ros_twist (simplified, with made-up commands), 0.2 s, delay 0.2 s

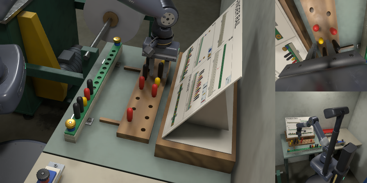R 620 -7 83, 0 -1 -100, -92 40 0, 35. Base. Camera 389 -804 745, 15 72 -67, 99 -16 4

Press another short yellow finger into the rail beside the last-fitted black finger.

twist: {linear: {x: 0.000, y: 0.000, z: 0.000}, angular: {x: 0.00, y: 0.00, z: 0.00}}
gripper: {position: 0.035}
cmd_vel: {linear: {x: 0.000, y: 0.000}, angular: {z: 0.00}}
